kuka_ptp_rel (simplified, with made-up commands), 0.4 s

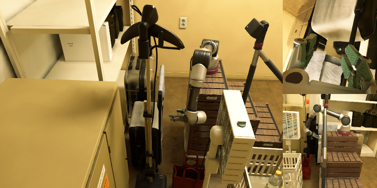R joints -75 67 88 131 -72 -22, 502 316 698, 59 -61 -53, 72 70 -1, 66. Camera 553 1667 1955, 11 -78 -62, -99 -11 -4

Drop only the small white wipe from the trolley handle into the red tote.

PTP_REL {A1 -0.08, A2 1.76, A3 -1.08, A4 -0.35, A5 -1.29, A6 0.80}
